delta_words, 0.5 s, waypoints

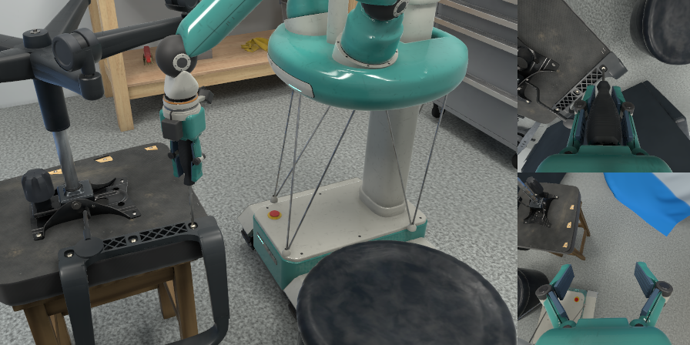R -280 377 1518, -55 75 -36, -56 -1 83, 96. L -146 550 880, 0 100 0, 90 0 -43, 29. Camera 1284, -1 53 85, 100 1 0

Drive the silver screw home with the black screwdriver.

R near 1 L down 2 near 2 cw 64 close 29
